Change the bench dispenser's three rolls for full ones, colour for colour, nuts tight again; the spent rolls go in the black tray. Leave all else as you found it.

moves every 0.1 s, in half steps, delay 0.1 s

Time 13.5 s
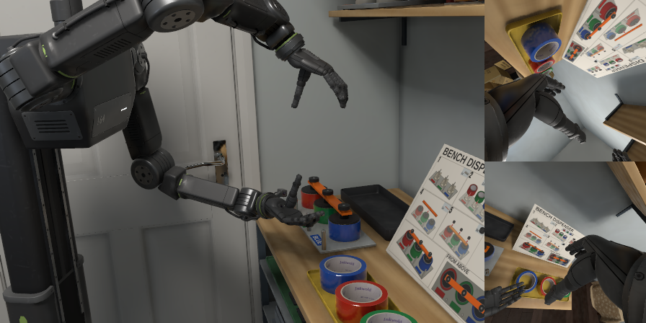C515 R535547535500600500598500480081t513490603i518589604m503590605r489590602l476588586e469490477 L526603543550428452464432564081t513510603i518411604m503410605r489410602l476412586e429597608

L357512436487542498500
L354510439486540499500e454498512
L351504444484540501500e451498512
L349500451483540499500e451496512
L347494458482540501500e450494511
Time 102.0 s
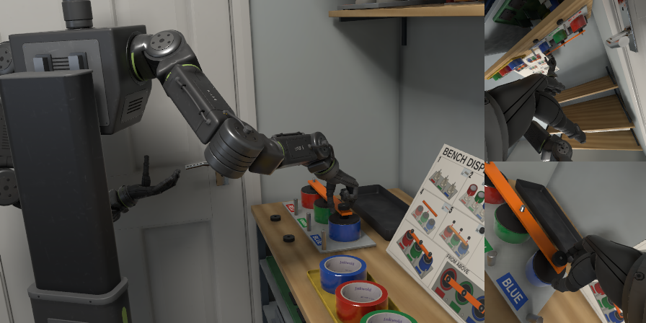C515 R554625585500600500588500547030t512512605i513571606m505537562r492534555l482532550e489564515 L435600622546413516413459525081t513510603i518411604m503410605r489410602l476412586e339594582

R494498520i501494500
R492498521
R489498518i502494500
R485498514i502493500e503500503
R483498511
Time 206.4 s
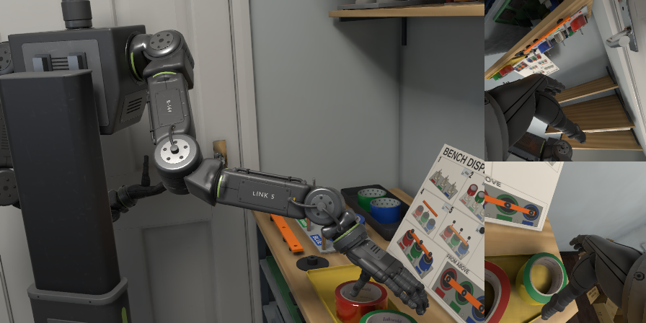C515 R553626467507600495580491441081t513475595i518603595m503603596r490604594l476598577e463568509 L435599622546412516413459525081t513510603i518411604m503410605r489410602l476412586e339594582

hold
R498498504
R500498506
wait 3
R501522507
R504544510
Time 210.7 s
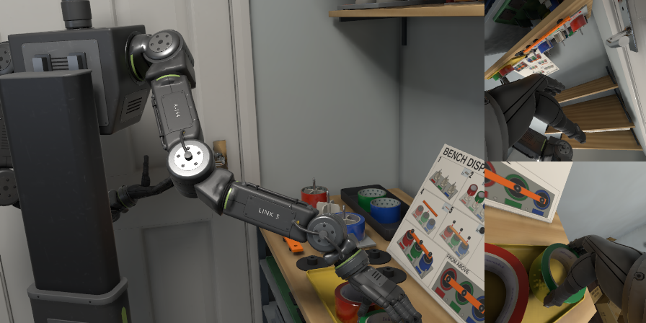C515 R554639469507600495580491441081t513486602i519596601m503595603r490593600l476586587e468572513 L435599622546412516412459525081t513510603i518411604m503410605r489410602l476412586e339594582

R500390506
R497372527500498500500t497522503i498479506m501488502
R495372554500492500500
R495398589500480500500
R495428619500468500500
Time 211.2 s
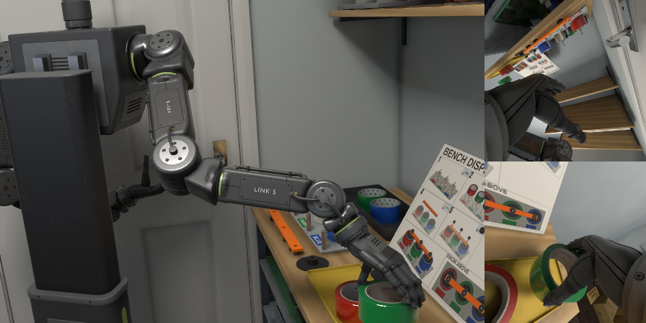C515 R554621471507600495581491442081t513487602i519596601m503596603r490594600l476586587e461568509 L434599622546412516412459525081t513510603i518411604m503410605r489410602l476412586e339594582

R496458643500460500500
R495476654500456500500
R493488658501456501500t497520503m501487502r501494502
R493492661501456501500
R492494662501458501500
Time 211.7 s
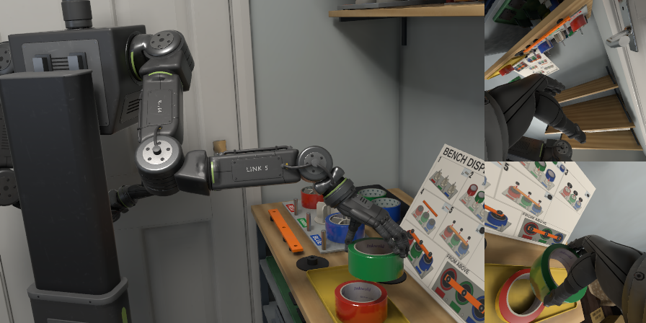C515 R554612495508600496592491462081t513487602i518596601m503596603r490594600l476586587e453568508 L435599622546412516412459525081t513510603i518411604m503410605r489410602l476412586e339594582

R493492664503458500500
R492492662503458500500
R493492661503456500500t496520503r501493502
R493494661501456499500
R495494663501458499500
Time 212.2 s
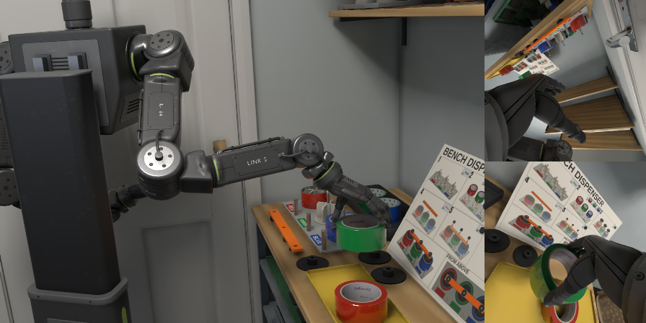C515 R553611525509600498599491487081t513487602i518596601m503596603r490594600l476586587e453571511 L435599622546412516412459525081t513510603i518411604m503410605r489410602l476412586e339594582

R495492663501458499500
R495492663501458501500
R493492661501458501500
R493492661501458501500
R492492660500458500500t496519503r501492502
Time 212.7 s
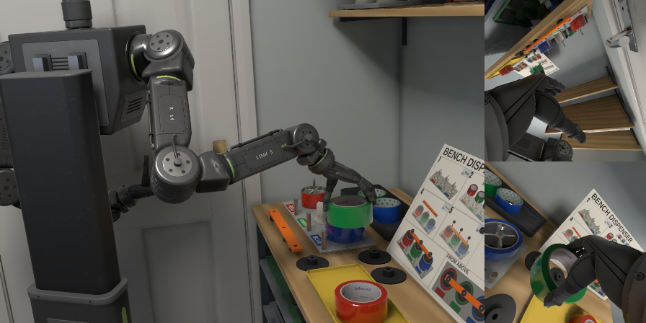C515 R552611555509600501599491514081t513486602i518596601m503596603r490594600l476586587e460575515 L435599622546413516413459525081t513510603i518411604m503410605r489410602l476412586e339594582

R492492660501456499500
R493492658501458499500e579514539
R493492658501458499500
R493492658500458500500
R493492658500458500500
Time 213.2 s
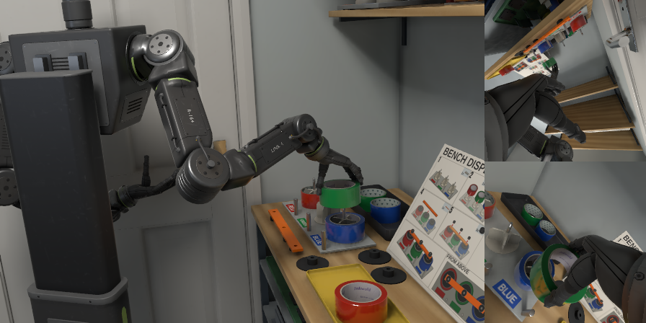C515 R551610585508600503591491541081t512486601i518596601m503595603r490593600l476586587e473579522 L435600622546413516413459525081t513510603i518411604m503410605r489410602l476412586e339594582

R494492655501458501500
R494492647503462500500
R495500624503468500500t497518503m501487502
R495508597501474499500
R496516564501482499500
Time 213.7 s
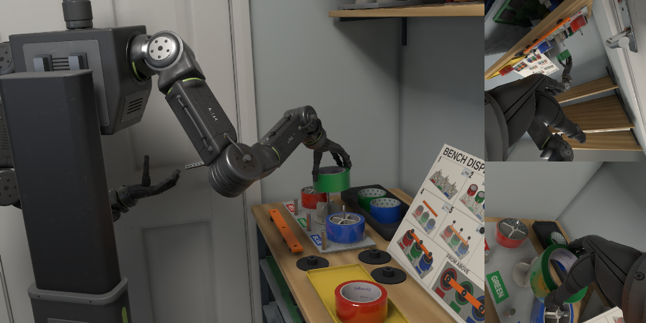C515 R551610613506600505578492562081t512486601i518596601m503595603r490593600l476586587e489580534 L435600622546413516413459525081t513510603i518411604m503410605r489410602l476412586e339594582

R496520534
R498516513
hold
hold
R497500500
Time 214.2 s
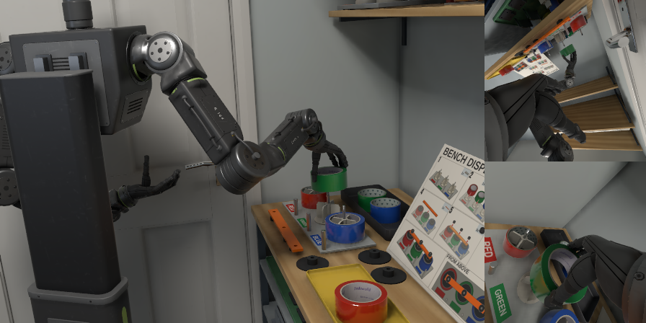C515 R550613621507600506573491568081t512486601i518596601m503595603r490593600l476586587e492581539 L435600622546413516413459525081t513510603i518411604m503410605r489410602l476412586e339594582

hold
hold
Rt498517503i498479506m501486503r501492503
hold
R497496497
Rm501487502r501490503
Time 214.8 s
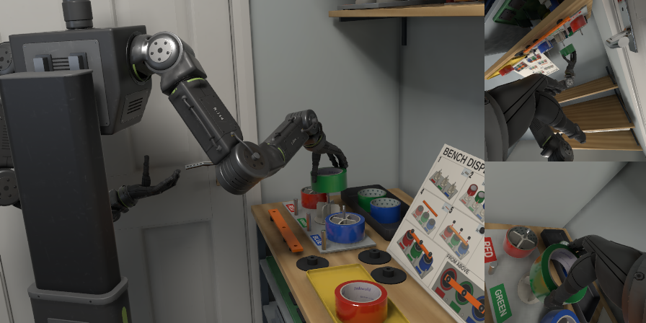C515 R550613622506600506573491568081t513486601i518595602m503595603r490593601l476586587e492581539 L435600622546413516413459525081t513510603i518411604m503410605r489410602l476412586e339594582

hold
R497498497
hold
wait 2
R494520500
R494542500
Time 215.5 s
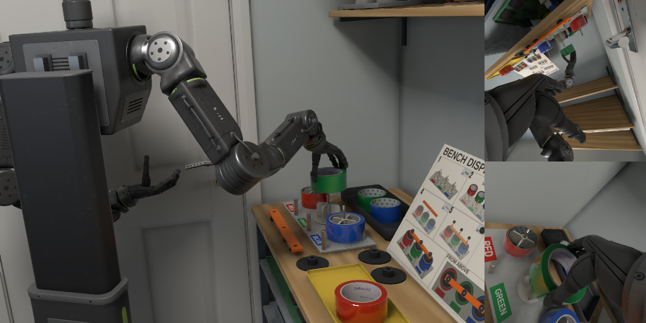C515 R550613621506600506573491568081t513485601i518595602m503595604r489593601l476586587e492581539 L435600622546413516413459525081t513510603i518411604m503410605r489410602l476412586e339594582

R493558501
R494562500
R496556498
R496550498
R497544500
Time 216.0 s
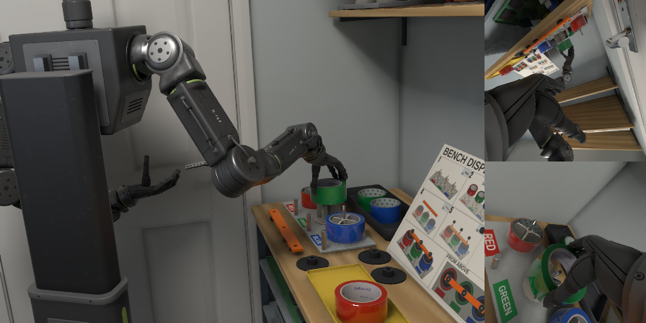C515 R550623621506600506573491568081t513485601i518595602m503595604r489592601l476586587e489583540 L435600622546413516413459525081t513510603i518411604m503410605r489410602l476412586e339594582

R497540500t496518503m502487502r501490503
R497546500
R497548500
R497546500t495518503r502489503
R499536499
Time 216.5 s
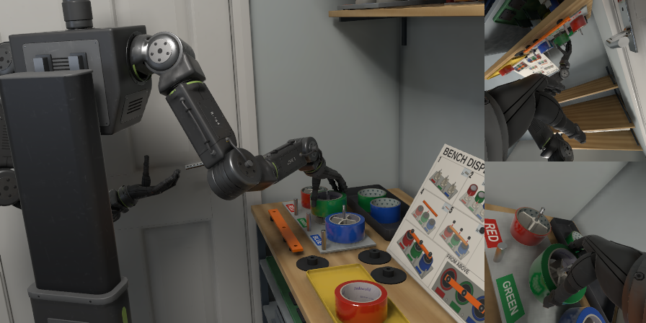C515 R550632621506600506573491568081t513485601i518595602m503595604r489593601l476586587e487585541 L435600622546413516413459525081t513510603i518411604m503410605r489410602l476412586e339594582

hold
hold
R496502498
hold
hold
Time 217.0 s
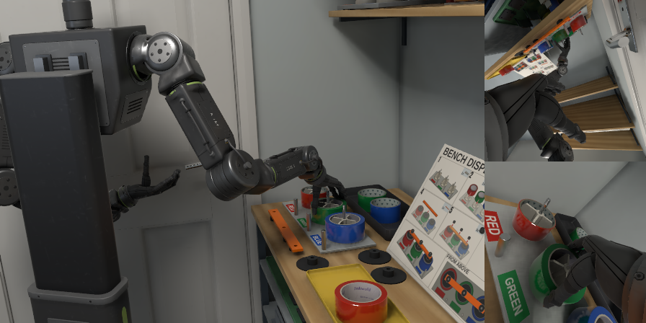C515 R550637621507600506573491568081t513485601i518595602m503595604r490592602l476586587e486586542 L435600622546413516413459525081t513510603i518411604m503410605r489410602l476412586e339594582

hold
Rt496513503i498485505m501490502r501491502
R497498500t499504501i499495502m500497501r500497501
R497496500t500499500i500501500m500501500r500501500
Rt500499499i500501499m500501499r500501499l500502499
R500494500t500498499i500501499m500502499r500502499l500503498
R500492500t500499499i500502499m500502498r500502498l500503498
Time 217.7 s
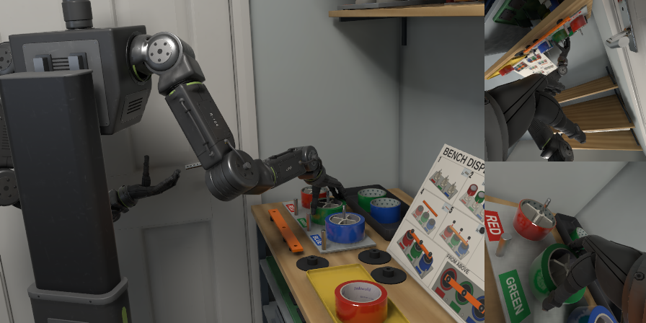C515 R550637621507600506573491568081t513483600i518597601m503597603r489594601l476587586e486586542 L435600622546413516413459525081t513510603i518411604m503410605r489410602l476412586e339594582

Rt499496497i500505496m500505496r500507496l500506496
R497490500t500492494i500506495m500506494r500509494l500510493
R497472500t499494496i499504496m500505496r500507495
R497448500t500497498m500502498
R499414501t500501500l499503497
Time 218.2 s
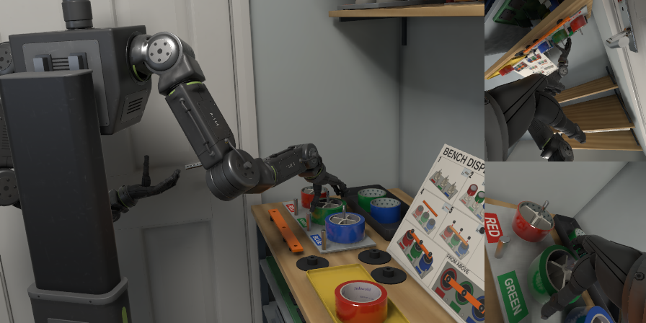C515 R550634621507600506573491568081t513475595i518603596m503603597r489603595l477596579e487586542 L435600622546413516413459525081t513510603i518411604m503410605r489410602l476412586e339594582

R497390506t500502501i500497502m500496502r500495503l500497502
R493388528499496501500t500505503i500495504m500494504r500494504l500496503
R488402555497488503500r500494504
R484438588494480505500t500504502i500494503m500495503r500495503
R480472611493472507500i500495503
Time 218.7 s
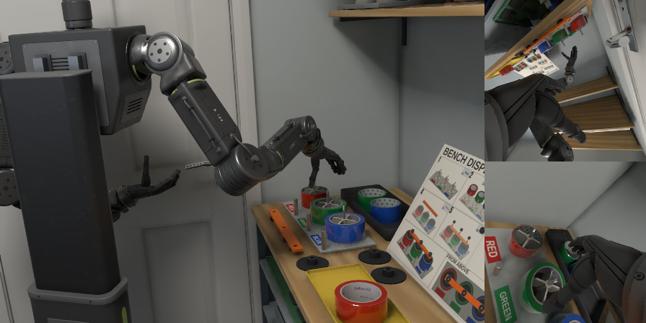C515 R549616626506600506571492570081t513480598i517599599m503597601r489598598l477591584e492583541 L435600622546412516412459525081t513510603i518411604m503410605r489410602l476412586e339594582

R478500621491468508500t500503501
R478512618491470505500t500503502
R480516603494474505500t500502501i500497501m500498501
R484516583496478504500t500511503i500493502m500496501
R488518555t500501500i500499500m501500500
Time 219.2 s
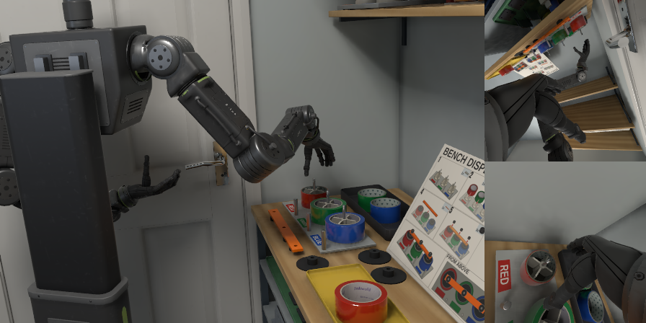C515 R545616647501600500557499582081t513484600i517593602m503594603r489595600l477590584e502581558 L435600623546413516413459525081t513510603i518411604m503410605r489410602l476412586e339594582

R490520531i500502499m500501500l499503498
Rt500495499
R496508504
Ri500501500
hold
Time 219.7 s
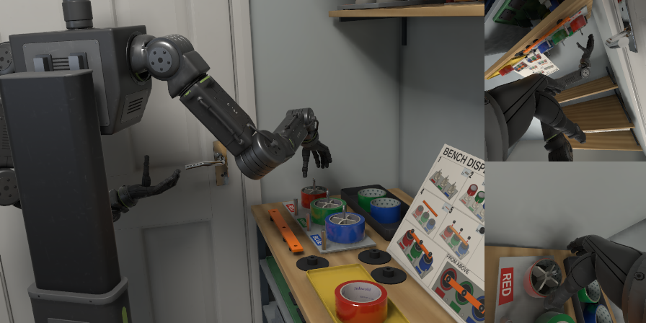C515 R544620652500600500553500585081t513485600i517594601m503595603r489595600l476593582e503581564 L435600622546413516413459525081t513510603i518411604m503410605r489410602l476412586e339594582

hold
hold
R496516498
R497536500
R497558500
R497568500
